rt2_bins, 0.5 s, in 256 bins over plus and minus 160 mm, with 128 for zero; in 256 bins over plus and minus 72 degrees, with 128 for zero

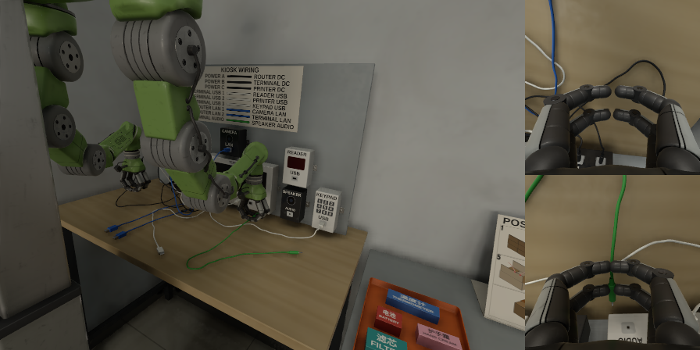R 528 -132 897, 2 0 -100, 1 100 0, 0, tips 19 -8 130, 18 4 130, -18 9 130, -18 -11 130. L 423 398 923, 4 1 -100, -17 99 0, 3, tips 19 10 131, 18 -9 130, -18 -10 130, -18 9 131. Base. Camera -247 -581 1336, 85 46 -28, 49 -87 6

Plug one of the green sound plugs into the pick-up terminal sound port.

0 164 147 127 129 128 129 254 128 128 128 128 128 128 128 128 128 128 128 128 128 128 128 128 128 128 248 128 128 128 128 128 128 128 128 128 128 128 128 128 128 128
